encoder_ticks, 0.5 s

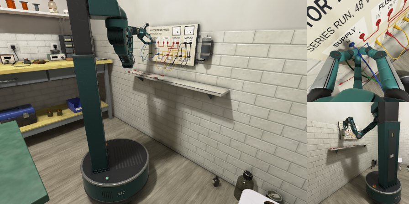R joints -70 49 116 -43 -79 160, 433 420 1117, 83 7 -56, -40 -63 -66, 7, tips 0 -9 151, 11 7 152, -12 7 152. Torso joints 518. Base. Camera -40 -1054 1133, 30 88 -37, 95 -32 1
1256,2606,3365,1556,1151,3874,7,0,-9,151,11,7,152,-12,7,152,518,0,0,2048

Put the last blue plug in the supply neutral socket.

1260,2607,3359,1560,1156,3876,0,0,-2,147,-1,-1,145,2,3,145,518,0,0,2048
